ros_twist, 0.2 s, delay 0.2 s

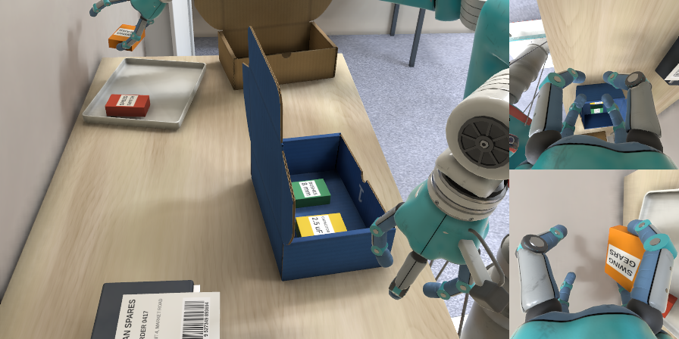R 738 -557 145, 76 -34 -56, -9 79 -60, 103, tips 0 -54 123, 62 0 121, 0 62 122, -53 0 124. L 453 228 151, 8 -19 -98, 77 64 -6, 38, tips 0 26 123, 25 0 123, 0 -26 123, -26 0 123. Base. Camera 698 552 573, -18 -77 -61, -97 23 0

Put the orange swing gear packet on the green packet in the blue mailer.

right_twist: {linear: {x: -0.153, y: 0.145, z: 0.014}, angular: {x: 0.07, y: 0.14, z: 0.15}}
right_gripper: {position: 0.088}
right_thumb: {thumb_x: 0.000, thumb_y: 0.000, thumb_z: 0.000}
right_index: {index_x: -0.016, index_y: 0.000, index_z: -0.001}
right_middle: {middle_x: 0.000, middle_y: -0.016, middle_z: 0.001}
right_ring: {ring_x: 0.000, ring_y: 0.000, ring_z: 0.000}
left_twist: {linear: {x: 0.000, y: 0.000, z: 0.000}, angular: {x: 0.00, y: 0.00, z: 0.00}}
left_gripper: {position: 0.038}
left_thumb: {thumb_x: 0.000, thumb_y: 0.000, thumb_z: 0.000}
left_index: {index_x: 0.000, index_y: 0.000, index_z: 0.000}
left_middle: {middle_x: 0.000, middle_y: 0.000, middle_z: 0.000}
left_ring: {ring_x: 0.000, ring_y: 0.000, ring_z: 0.000}
cmd_vel: {linear: {x: 0.000, y: 0.000}, angular: {z: 0.00}}
